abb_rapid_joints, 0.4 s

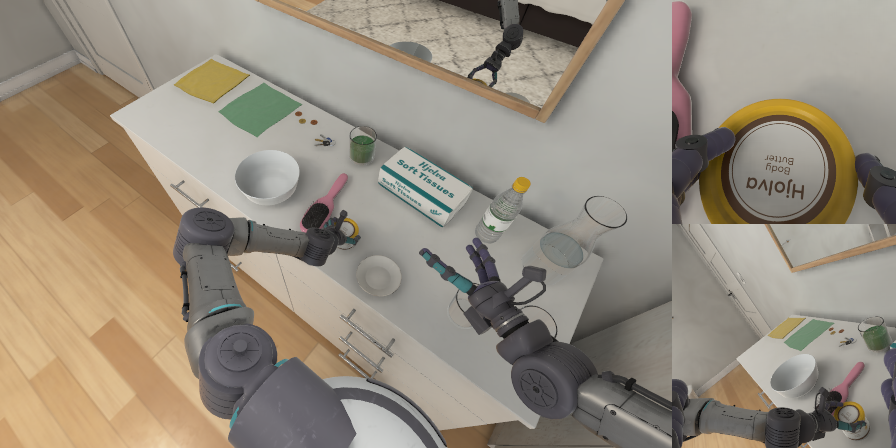R joints 146 29 50 135 -28 33 93, 297 55 388, 45 89 -7, 79 -43 -43, 83, tips 0 -50 96, 8 49 97, -8 49 97. L joints 68 68 77 105 10 43 -7, 405 305 59, 75 11 -66, 4 -99 -13, 59, tips 0 37 96, 8 -27 97, -8 -40 96. Torso joints 356. Camera 35 43 782, 43 34 -84, 62 -78 0
T_ROB_R: MoveAbsJ [145.7,28.6,49.9,134.7,-27.7,32.5,92.9], vmax, fine, tool0;
T_ROB_R: g_MoveTo 83.2;
T_ROB_R: Set_thumb [0.0,-49.8,96.1];
T_ROB_R: Set_index [7.6,49.0,96.9];
T_ROB_R: Set_middle [-7.6,49.0,96.9];
T_ROB_L: MoveAbsJ [67.8,67.8,76.6,105.0,10.4,43.0,-7.5], vmax, fine, tool0;
T_ROB_L: g_MoveTo 59.2;
T_ROB_L: Set_thumb [0.0,36.9,95.9];
T_ROB_L: Set_index [7.6,-27.1,97.1];
T_ROB_L: Set_middle [-7.6,-40.3,96.2];
Set_torso [356.2];

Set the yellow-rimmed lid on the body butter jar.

T_ROB_L: MoveAbsJ [67.5,68.4,76.8,104.0,11.2,39.4,-6.0], vmax, fine, tool0;
T_ROB_L: g_MoveTo 47.7;
T_ROB_L: Set_thumb [0.0,34.4,96.7];
T_ROB_L: Set_index [7.6,-32.2,97.1];
T_ROB_L: Set_middle [-7.6,-31.7,97.2];
